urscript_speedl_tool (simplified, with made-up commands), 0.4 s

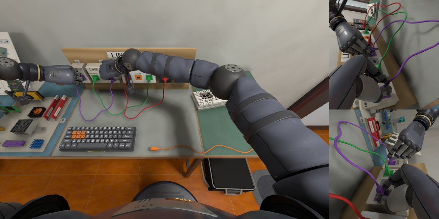R -246 413 491, -18 79 59, -98 -11 -17, 0, tips 20 39 123, 16 60 127, 6 45 62, -10 43 56, -22 41 51. L -400 416 463, 0 77 64, -100 0 0, 0, tips 16 -36 125, 17 -52 126, 6 -44 72, -10 -40 64, -21 -40 58. Base. Head 0 54. Camera 536, 0 81 59, 100 0 0

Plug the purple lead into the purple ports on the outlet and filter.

right: speedl(in_tool([0.000, 0.000, 0.000, 0.00, 0.00, 0.00]), a=5)
right: rq_move(255)
right: set_thumb([0.000, 0.000, 0.000])
right: set_index([0.000, 0.000, 0.000])
right: set_middle([0.000, 0.000, 0.000])
right: set_ring([0.000, 0.000, 0.000])
right: set_little([0.000, 0.000, 0.000])
left: speedl(in_tool([-0.022, -0.002, 0.016, 0.16, -0.01, 0.19]), a=5)
left: rq_move(255)
left: set_thumb([0.001, -0.007, -0.003])
left: set_index([0.000, 0.006, -0.004])
left: set_middle([0.000, 0.000, -0.009])
left: set_ring([0.000, 0.000, -0.009])
left: set_little([0.001, 0.000, -0.007])
set_base([0.000, 0.000, 0.003])
set_head([0.00, 0.00])
